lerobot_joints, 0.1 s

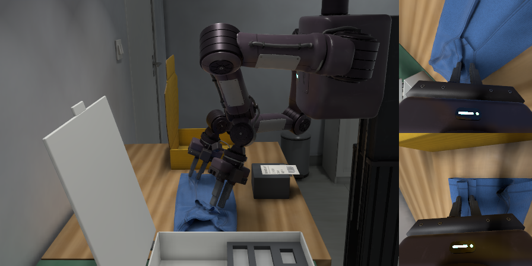R joints -1 17 -34 112 16 -83 107, 465 -110 26, 41 -2 -91, -91 -7 -40, 19. L joints 98 10 -132 117 -70 -28 141, 386 128 40, 37 24 -90, -76 -48 -44, 19. Torso joints 733. Base. Camera 378 1123 554, 5 -95 -29, -100 -4 -3
{"right_j1.pos": -0.8, "right_j2.pos": 16.7, "right_j3.pos": -33.6, "right_j4.pos": 111.7, "right_j5.pos": 16.4, "right_j6.pos": -82.5, "right_j7.pos": 107.0, "right_grip.pos": 17, "left_j1.pos": 98.2, "left_j2.pos": 9.5, "left_j3.pos": -132.0, "left_j4.pos": 117.4, "left_j5.pos": -70.3, "left_j6.pos": -27.6, "left_j7.pos": 140.7, "left_grip.pos": 18, "t1.pos": 732.6, "forward.pos": 0.0, "left.pos": 0.0, "turn_left.pos": 0.0}

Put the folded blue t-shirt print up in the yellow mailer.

{"right_j1.pos": -0.6, "right_j2.pos": 13.3, "right_j3.pos": -30.9, "right_j4.pos": 111.2, "right_j5.pos": 14.9, "right_j6.pos": -89.3, "right_j7.pos": 104.6, "right_grip.pos": 17, "left_j1.pos": 99.0, "left_j2.pos": 13.6, "left_j3.pos": -130.6, "left_j4.pos": 118.9, "left_j5.pos": -67.0, "left_j6.pos": -24.7, "left_j7.pos": 135.7, "left_grip.pos": 18, "t1.pos": 732.4, "forward.pos": -0.1, "left.pos": -0.1, "turn_left.pos": 0.0}
